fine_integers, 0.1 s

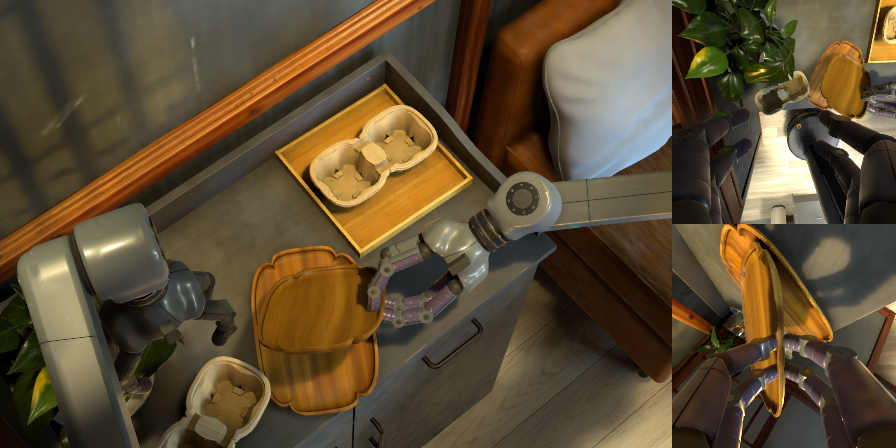R 619 21 914, 20 84 -51, -81 -15 -57, 0, tips 22 -11 175, 22 6 175, -22 6 175, -22 -12 175. L 649 338 1182, -2 -5 -100, -9 -99 5, 86, tips 22 53 176, 22 -52 176, -22 -52 176, -22 52 176. Camera 136 494 2431, 37 -29 -88, -62 -78 0
61924,2115,91414,-18231,10977,3709,0,2195,-1095,17526,2211,642,17456,-2211,598,17456,-2211,-1193,17480,64925,33768,118154,30864,-1421,-240,8561,2211,5275,17629,2211,-5206,17585,-2211,-5206,17585,-2211,5206,17584

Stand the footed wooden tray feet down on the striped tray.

62143,1759,90022,-19420,10020,2645,0,2218,1366,16224,2211,-2716,15269,-2211,-2564,15600,-2211,2256,15410,66307,29437,116576,30335,-2684,-393,8555,2211,5280,17630,2211,-5250,17616,-2211,-5250,17616,-2211,5253,17614
